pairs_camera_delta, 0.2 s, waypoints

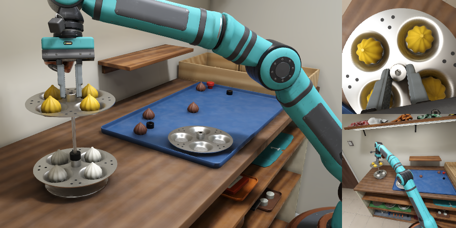R -225 -48 854, 5 100 0, -97 5 -22, 23. Camera 492, 3 -93 -35

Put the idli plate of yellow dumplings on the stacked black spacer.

position x=+0 y=+5 z=+3 rotation rx=+0.0 ry=-0.1 rz=+0.0 grip=-10
